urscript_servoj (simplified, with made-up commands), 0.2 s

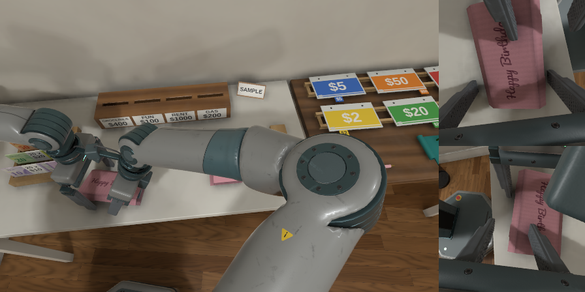R joints 107 34 -120 116 119 -43 155, 480 -39 858, -20 46 -87, 98 3 -21, 62. L joints 94 23 -103 108 94 -78 -5, 524 49 817, -7 0 -100, -100 -2 7, 127. Torso joints 611. Base. Camera 320 -347 1487, 49 9 -87, 15 -99 -2
right: servoj([1.8645, 0.5855, -2.0900, 2.0287, 2.0759, -0.7557, 2.6979])
right: rq_move(131)
left: servoj([1.6442, 0.3949, -1.8016, 1.8850, 1.6447, -1.3611, -0.0790])
left: rq_move(2)
set_torso([0.611])
set_base([0.000, 0.000, 0.0000])

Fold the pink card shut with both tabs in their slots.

right: servoj([1.8624, 0.5852, -2.0895, 2.0259, 2.0776, -0.7568, 2.6953])
left: servoj([1.6398, 0.3930, -1.8038, 1.8784, 1.6423, -1.3591, -0.0834])
left: rq_move(82)
set_base([0.000, 0.000, 0.0003])
